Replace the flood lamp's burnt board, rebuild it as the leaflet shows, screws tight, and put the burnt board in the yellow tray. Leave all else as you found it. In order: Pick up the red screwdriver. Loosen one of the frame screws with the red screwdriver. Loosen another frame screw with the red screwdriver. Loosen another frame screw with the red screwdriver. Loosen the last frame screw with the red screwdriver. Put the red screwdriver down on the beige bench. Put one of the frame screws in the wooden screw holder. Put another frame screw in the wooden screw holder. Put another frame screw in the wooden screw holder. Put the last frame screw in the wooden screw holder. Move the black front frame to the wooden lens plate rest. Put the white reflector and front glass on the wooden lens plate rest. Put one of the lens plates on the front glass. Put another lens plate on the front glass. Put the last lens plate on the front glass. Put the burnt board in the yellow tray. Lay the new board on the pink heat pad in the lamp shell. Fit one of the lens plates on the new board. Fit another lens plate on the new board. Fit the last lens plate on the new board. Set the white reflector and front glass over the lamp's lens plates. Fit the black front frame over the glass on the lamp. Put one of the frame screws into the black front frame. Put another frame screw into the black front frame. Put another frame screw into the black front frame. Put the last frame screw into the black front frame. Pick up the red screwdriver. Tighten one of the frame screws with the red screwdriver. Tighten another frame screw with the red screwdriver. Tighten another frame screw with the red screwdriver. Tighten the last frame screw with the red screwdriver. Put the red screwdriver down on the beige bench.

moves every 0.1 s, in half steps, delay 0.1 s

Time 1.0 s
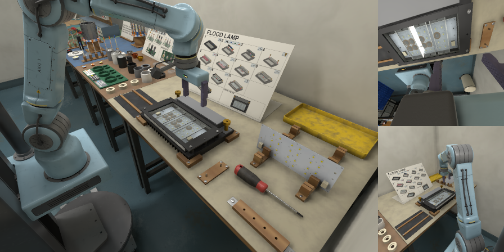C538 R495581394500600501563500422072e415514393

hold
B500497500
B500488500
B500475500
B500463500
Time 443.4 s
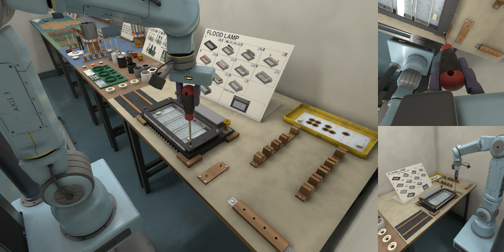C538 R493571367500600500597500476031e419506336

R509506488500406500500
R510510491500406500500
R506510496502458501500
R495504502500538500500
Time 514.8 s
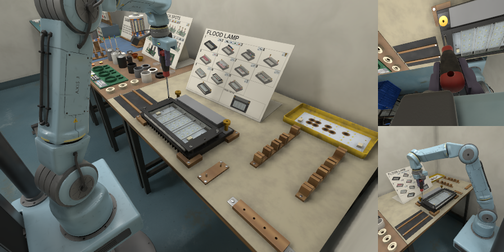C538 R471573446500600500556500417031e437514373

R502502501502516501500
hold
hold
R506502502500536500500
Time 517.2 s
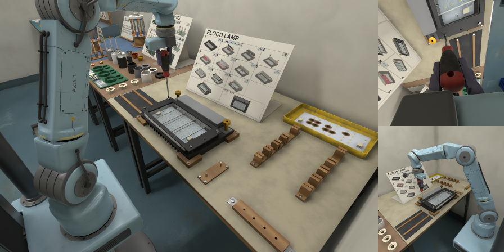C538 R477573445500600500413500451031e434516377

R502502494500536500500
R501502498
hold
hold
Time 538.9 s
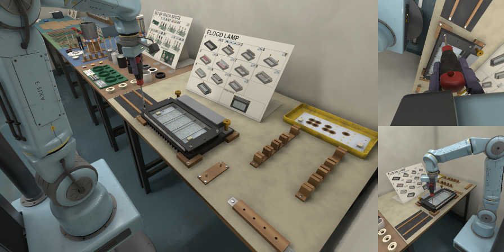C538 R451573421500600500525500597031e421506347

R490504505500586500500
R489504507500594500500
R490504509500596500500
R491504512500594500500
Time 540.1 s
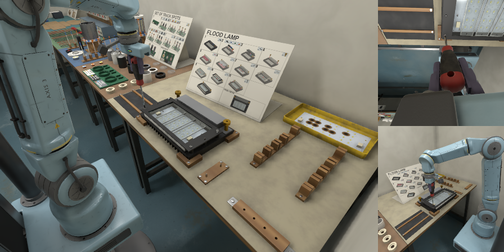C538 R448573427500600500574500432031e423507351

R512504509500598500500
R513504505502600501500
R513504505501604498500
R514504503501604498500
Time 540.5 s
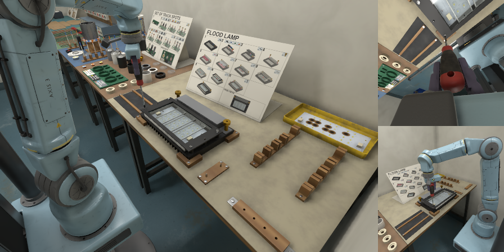C538 R450573428499600500508500400031e424507353

R513504499500602500500
R515504495502604501500
R513504494500602500500
R512504491500604500500
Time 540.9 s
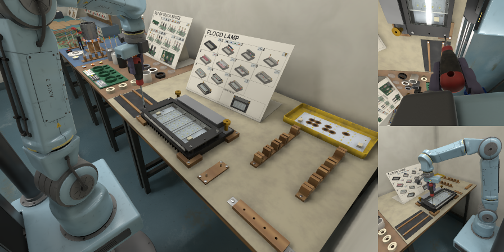C538 R453573428499600500436500423031e425507353

R508504490501604498500
R504504489501602498500
R504504489500602500500
R503504486500600500500
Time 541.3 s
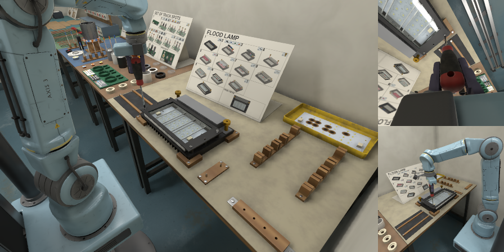C538 R455573425500600500401500489031e424507352

R500504489500578500500
R500504496500538500500
hold
hold
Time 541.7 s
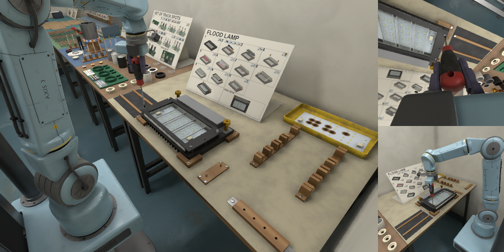C538 R455573424499600500405499533031e423507350

R500498506501460498500
R500492513501420498500
R497490514500404500500
R496494511500402500500
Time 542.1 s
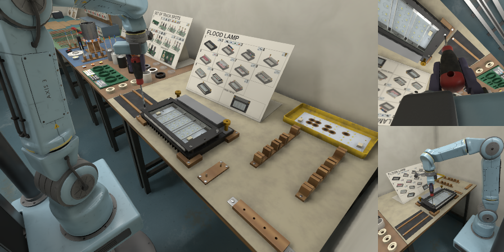C538 R455572425500600500400500494031e424507351

R494498511500400500500
R491500512500398500500
R490500509498400499500
R487500506498398499500
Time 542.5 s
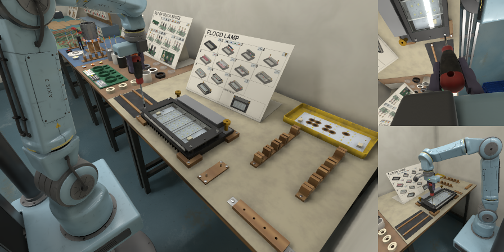C538 R453571428500600501432500426031e424507353

R486500503500398500500
R487500501500400500500
R487498500500400500500
R488498498500400500500
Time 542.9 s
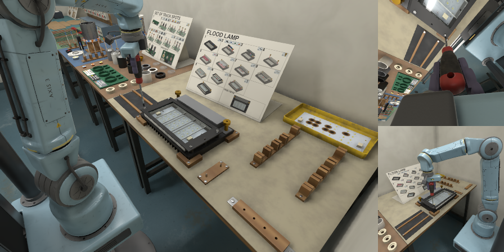C538 R450571428500600500503500400031e424507353

R488500493500398500500
R488500491500398500500
R491500490500402500500
R493500489498404499500
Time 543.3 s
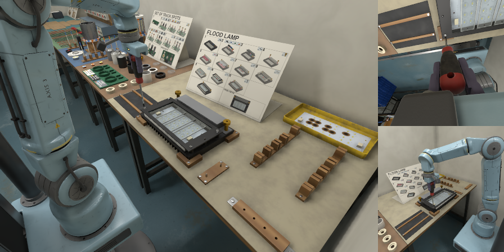C538 R448571427500600500572501430031e423507351

R496498488500404500500
R499498487500404500500
R500500487500404500500
R502500488500404500500
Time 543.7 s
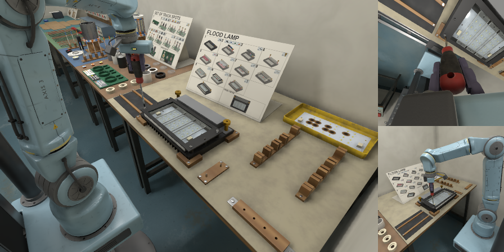C538 R447571424500600500600500497031e422507349

R505500487500408500500
R507498488500406500500
R508498490500408500500
R509502493502406501500
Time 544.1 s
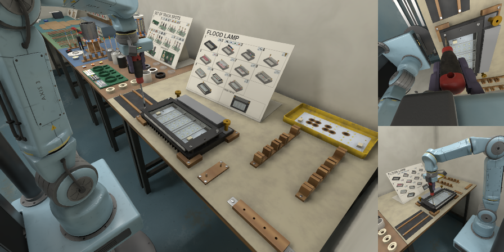C538 R448571422500600500577500563031e421506347

R512508496502404501500
R512512496500412500500
R503510499500476500500
R493504502500552500500
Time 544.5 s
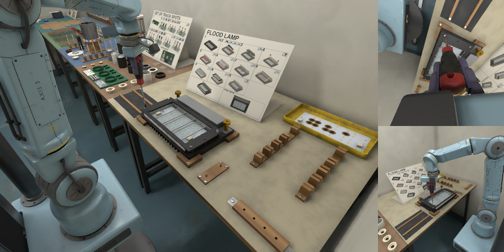C538 R451573421500600500525500597031e421506347

R490504505500586500500
R489504507500592500500
R490504509500596500500
R491504512500596500500
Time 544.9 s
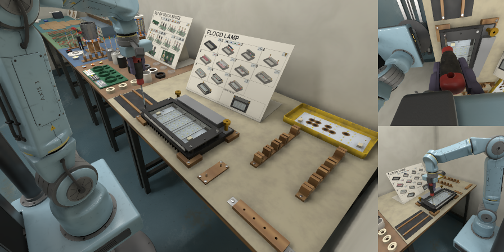C538 R448573421500600500576500565031e421506347

R493504512500596500500
R495504513500596500500
R497504514500598500500
R499504515500598500500
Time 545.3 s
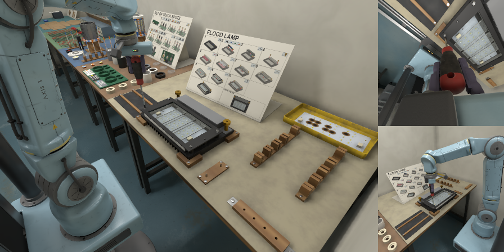C538 R447573424500600500600500498031e422506348

R503504514502598501500
R506504513502600501500
R509504512502600501500
R509504512502602501500
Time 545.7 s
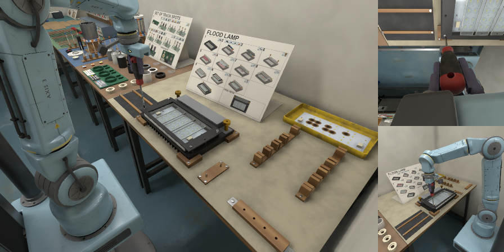C538 R448573427500600500572500431031e423507351

R512504509502602501500
R512504507502602501500
R513504505500602500500
R514504503500602500500
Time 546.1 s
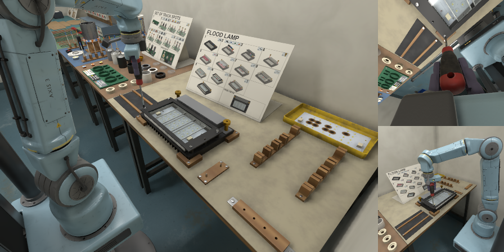C538 R450573428500600500504500400031e424507353

R515504499502604501500
R512504496503604499500
R511504493501604498500
R510504491501602498500
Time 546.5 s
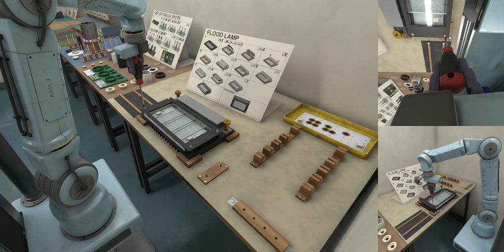C538 R453573427500600500433500426031e425507353

R510504489502604501500
R506504489501602498500
R504504489501600498500
R502504488501600498500
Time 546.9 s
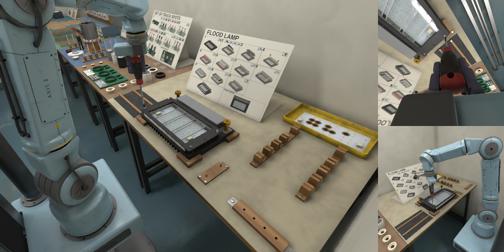C538 R455573425500600500400500492031e424507352

R502504490500570500500
R501504496501532498500
hold
hold
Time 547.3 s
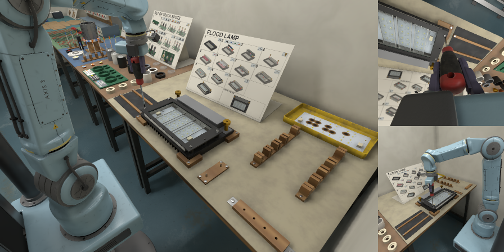C538 R455573423499600501406499533031e423507350

R501504503499496497500
R501504503499494497500
R501504503501492498500
R502502501501492498500
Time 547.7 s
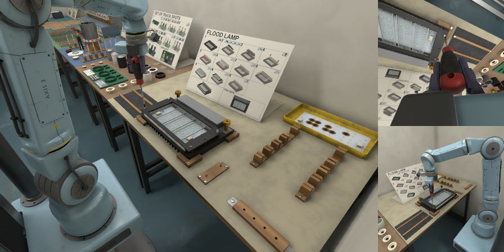C538 R455573424499600500404499530031e424507351

R500494500
R498486499501492498500
R493482502500458500500
R491484507500422500500
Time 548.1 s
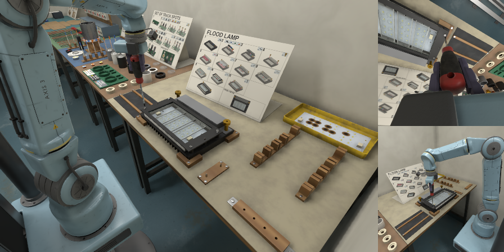C538 R455571424500600501402500520031e423507350

R491490512500404500500
R493496512500400500500
R493500512498398499500
R492500510498400499500
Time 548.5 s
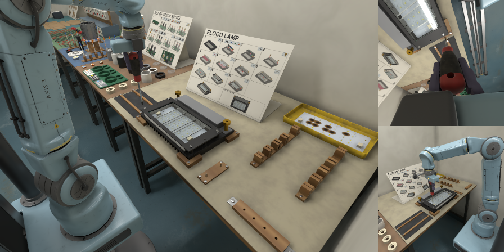C538 R453569426500600500414500449031e423507351

R490500509500400500500
R489500507499400502500
R488500504499400502500
R487500501500398500500
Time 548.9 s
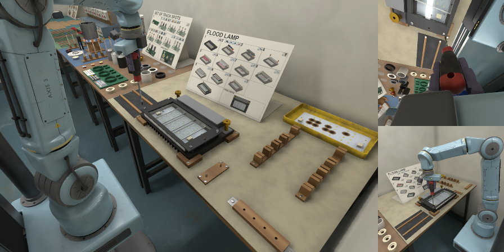C538 R451569428500600500473500404031e424507352

R485500499500400500500
R486500497500400500500
R488500493500400500500
R489498490500400500500
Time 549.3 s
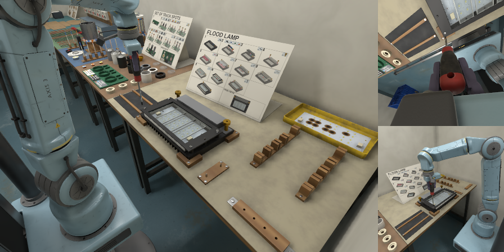C538 R448569427499600500548500412031e423507351

R491498490500400500500
R493498491500400500500
R496500488500402500500
R499500487500406500500
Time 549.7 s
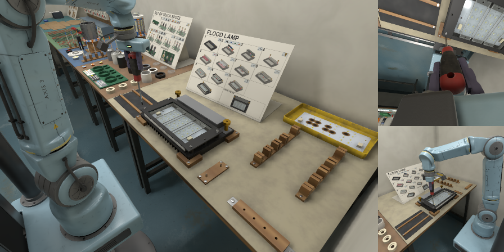C538 R446569425499600500595500470031e422507349

R500500487501406498500
R502500488501406498500
R505498487500406500500
R506498489499406502500
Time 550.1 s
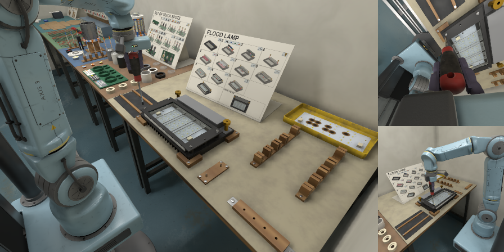C538 R446569422500600500592500540031e421506347

R508500490500406500500
R510500491500406500500
R511500493500406500500
R514500497502406501500
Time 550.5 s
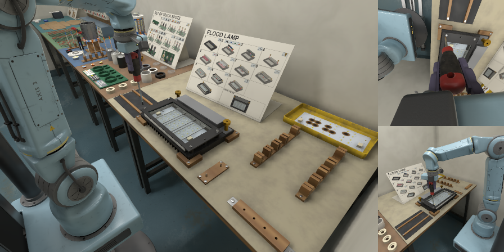C538 R448569420500600500543500590031e420506345

R513500499502408501500
R513498500500408500500
R508498501500434500500
R504500501500474500500
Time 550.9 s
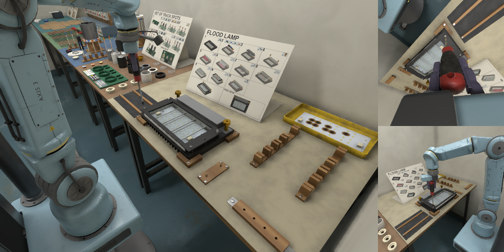C538 R451569420500600500476500597031e421506346

hold
R500500500
hold
hold
R504508501
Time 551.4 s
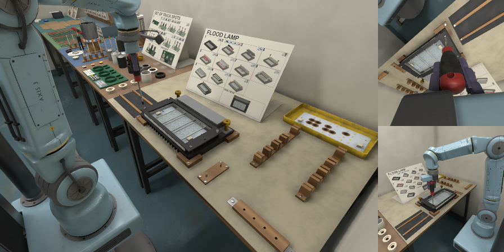C538 R451569420500600500471500596031e421506346

R508514503
R508516503
R502516501
R500514500500498500500
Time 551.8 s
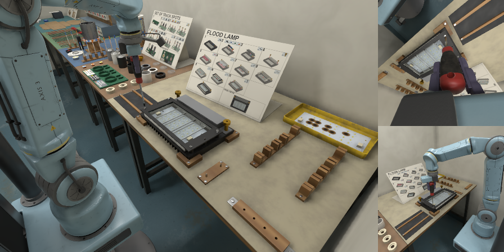C538 R452572421500600500471500596031e422506347

R500508500
hold
R500504500
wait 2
R496504500500540500500
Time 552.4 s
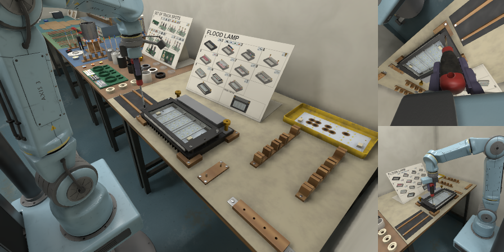C538 R452573420500600500470500596031e422506347

R489504500500580500500
R487504501500594500500
R486504503500594500500
R488502504500594500500
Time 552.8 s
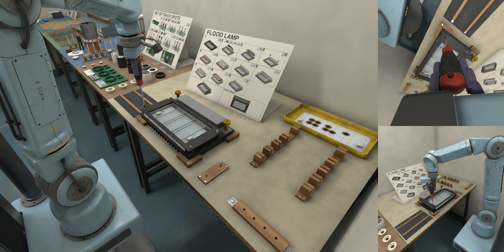C538 R450574420500600500517500598031e421506347

R489502507500594500500
R490502509500594500500
R492502510498592499500
R494502511500594500500
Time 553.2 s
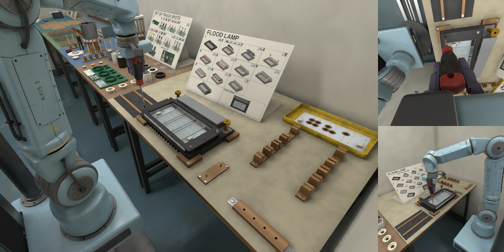C538 R448574422500600500577500563031e421506347

R496502511500594500500
R500502513499596502500
R501502513499598502500
R502502511499598502500
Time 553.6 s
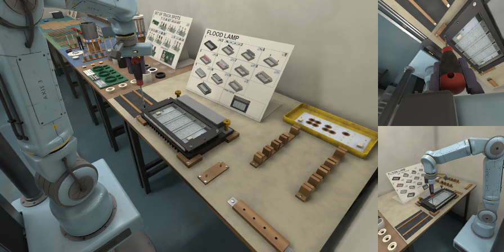C538 R447574424500600501600500496031e422506349

R504504512497596501500
R507504511497598501500
R510502508499600502500
R511502506499598502500
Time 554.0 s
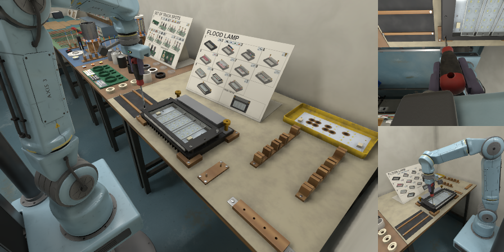C538 R448574427501600500571500430031e423507351

R507504505499562502500
R501502503499522502500
hold
R498502499
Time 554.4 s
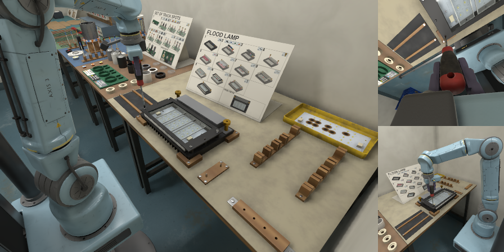C538 R450574428500600500531500405031e424507353

R498502499500504500500
R504502500499540502500
R513504500499580502500
R516504497499600502500
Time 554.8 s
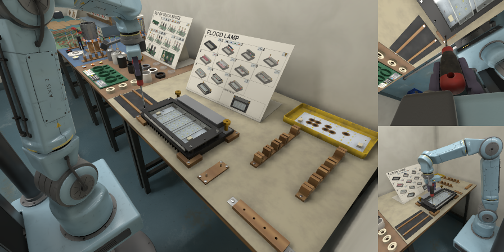C538 R450574428501600500519500402031e424507353

R515504495500604500500
R513504494500602500500
R512504491500602500500
R510504491500598500500
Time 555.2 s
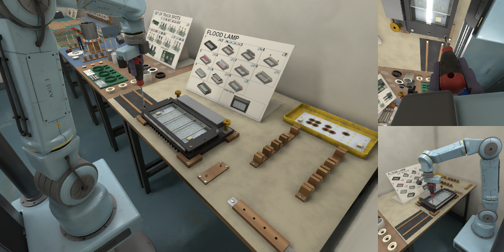C538 R453574427500600500444500417031e425507353

R507504488500600500500
R505504487500594500500
R502504490500562500500
hold
